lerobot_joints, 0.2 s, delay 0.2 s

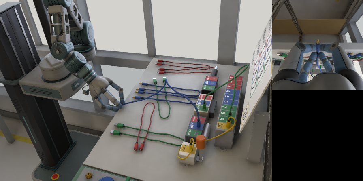R joints -54 129 23 141 -39 3 -113, 435 -87 872, 65 0 -76, 54 71 46, 16, tips 0 -19 158, 20 0 158, 0 16 156, -17 0 156. Torso joints 581. Base. Camera 953 -899 1634, -37 72 -59, 92 38 -12
{"j1.pos": -54.1, "j2.pos": 128.8, "j3.pos": 22.7, "j4.pos": 141.5, "j5.pos": -38.7, "j6.pos": 2.6, "j7.pos": -113.5, "grip.pos": 10, "thumb_x.pos": 0.0, "thumb_y.pos": -19.2, "thumb_z.pos": 157.8, "index_x.pos": 19.7, "index_y.pos": 0.0, "index_z.pos": 157.5, "middle_x.pos": 0.0, "middle_y.pos": 16.1, "middle_z.pos": 156.4, "ring_x.pos": -16.7, "ring_y.pos": 0.0, "ring_z.pos": 156.2, "t1.pos": 581.3, "forward.pos": 0.0, "left.pos": 0.0, "turn_left.pos": 0.0}

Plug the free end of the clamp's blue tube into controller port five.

{"j1.pos": -54.8, "j2.pos": 133.4, "j3.pos": 27.6, "j4.pos": 141.8, "j5.pos": -43.2, "j6.pos": -0.1, "j7.pos": -119.6, "grip.pos": 9, "thumb_x.pos": 0.0, "thumb_y.pos": -16.3, "thumb_z.pos": 156.2, "index_x.pos": 16.4, "index_y.pos": 0.0, "index_z.pos": 156.3, "middle_x.pos": 0.0, "middle_y.pos": 16.8, "middle_z.pos": 156.3, "ring_x.pos": -16.3, "ring_y.pos": 0.0, "ring_z.pos": 156.1, "t1.pos": 581.2, "forward.pos": -0.1, "left.pos": 0.0, "turn_left.pos": 0.0}
